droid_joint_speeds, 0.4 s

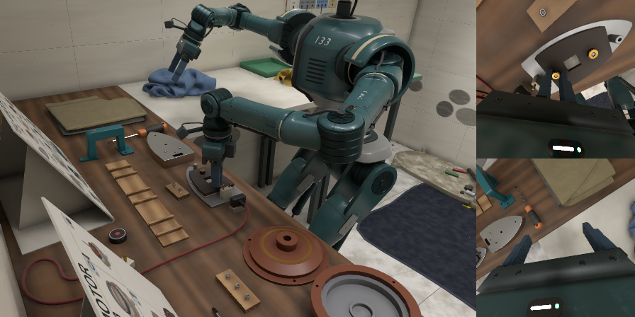R joints 100 75 -89 126 -106 81 57, 449 -313 181, 48 -4 -87, -9 -100 0, 100. L joints 78 42 -86 104 -99 89 30, 445 168 38, -1 0 -100, -52 -85 0, 15. Torso joints 351. Base. Camera 706 964 558, -32 -82 -48, -94 35 4

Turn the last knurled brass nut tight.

[0.01, 0.00, 0.00, 0.00, 0.01, 0.01, 0.00, 0.09, 0.09, 0.01, -0.10, 0.01, 0.04, -0.06, -1.79, 0.92, -0.003, 0.000, 0.000, 0.000]
